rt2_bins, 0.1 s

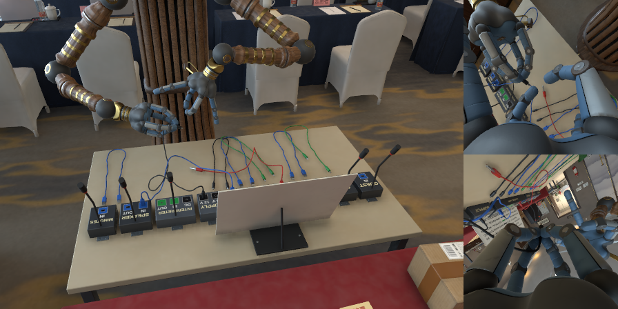R 522 -49 198, 30 93 -21, -14 26 96, 5, tips 0 -12 176, 11 -1 175, 0 13 176, -14 0 176. L 466 6 230, 1 -57 -82, -100 -1 0, 24, tips 0 22 163, 146 0 157, 0 -22 163, -146 0 158. Base. Camera 1773 -47 965, -79 15 -60, 19 98 0

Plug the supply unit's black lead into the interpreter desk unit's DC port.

0 132 128 127 123 132 124 255 128 128 128 128 128 128 128 128 128 128 128 128 129 131 127 130 125 123 224 128 128 128 128 128 128 128 128 128 128 128 128 128 128 128
